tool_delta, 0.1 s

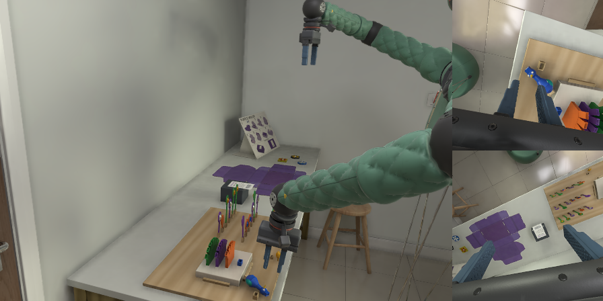R 342 24 1498, 0 100 0, -49 0 -87, 110. L 149 571 872, -10 99 5, -95 -11 28, 28. Camera 688, 1 26 96, 100 -3 0

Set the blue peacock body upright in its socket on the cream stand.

R500500500500500500500 L499489504489497484500
